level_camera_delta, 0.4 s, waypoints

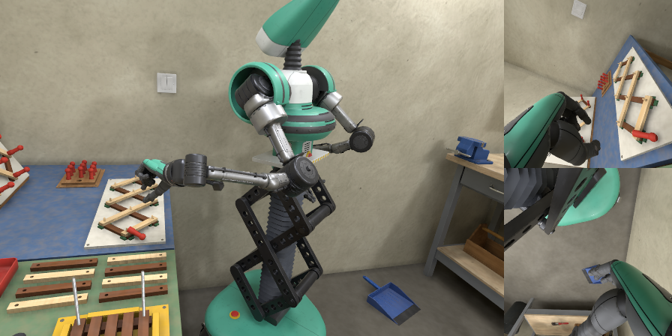R 359 575 1368, 88 28 -39, -22 95 20, 96, tips 15 -12 123, 21 106 124, 4 106 125, -13 107 122, -28 104 102. L -252 374 783, -61 78 10, 38 40 -83, 17, tips 15 -25 124, 15 -69 125, 6 -44 74, -10 -40 66, -21 -39 59. Base. Camera 557, 3 34 94, 100 -9 0

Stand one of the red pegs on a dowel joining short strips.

Rt500500500i500500500m500500500r500500500 L478547523471535526499t500500500i500500500m500500500l499500500 B500500500
